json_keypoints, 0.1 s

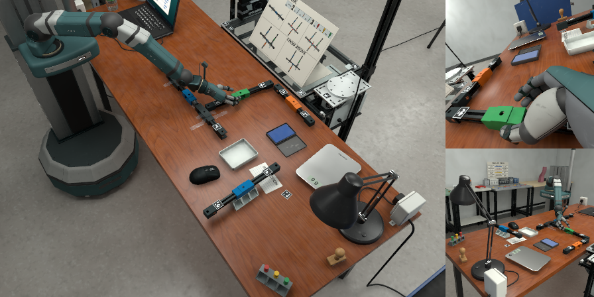R 636 597 38, 8 88 -47, 99 -12 -5, 46, tips 15 17 125, 21 77 126, 4 77 125. Base. Camera 1642 -171 1277, -50 35 -79, 57 82 0
{"arm": {"points": [626.3, 491.7, 94.5, 603.7, 601.0, 39.6, 668.6, 593.1, 36.2], "thumb": [15.3, 16.5, 124.6], "index": [21.1, 76.9, 125.6], "middle": [3.8, 77.1, 125.0]}, "base": [0.0, 0.0, 0.000]}

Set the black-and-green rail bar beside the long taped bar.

{"arm": {"points": [625.8, 491.0, 81.6, 608.6, 600.1, 27.3, 663.2, 593.3, 24.3], "thumb": [15.3, 22.4, 124.1], "index": [21.1, 73.1, 125.1], "middle": [3.8, 74.7, 124.9]}, "base": [-0.1, 0.0, 0.000]}
